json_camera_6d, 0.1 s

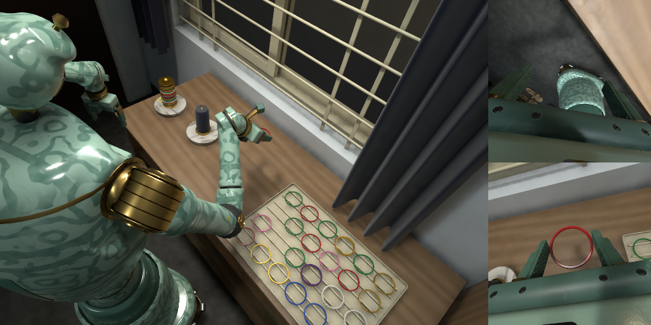R 61 -107 1074, 51 6 86, 67 60 -44, 67. L -509 -159 1138, -5 62 79, 96 23 -13, 110. Base. Camera 980, 5 -62 -78
{"right": {"position": [0.061, -0.107, 1.074], "rotation": [0.538, -0.799, -0.268, 0.668, 0.598, -0.442], "gripper": 0.067}, "left": {"position": [-0.509, -0.159, 1.138], "rotation": [0.261, -0.753, 0.604, 0.964, 0.233, -0.126], "gripper": 0.110}, "base": [0.000, 0.000, 0.000]}

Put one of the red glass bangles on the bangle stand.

{"right": {"position": [0.035, -0.152, 1.083], "rotation": [0.456, -0.862, -0.223, 0.782, 0.507, -0.362], "gripper": 0.064}, "left": {"position": [-0.509, -0.159, 1.138], "rotation": [0.261, -0.753, 0.604, 0.964, 0.233, -0.127], "gripper": 0.110}, "base": [0.000, 0.000, 0.000]}
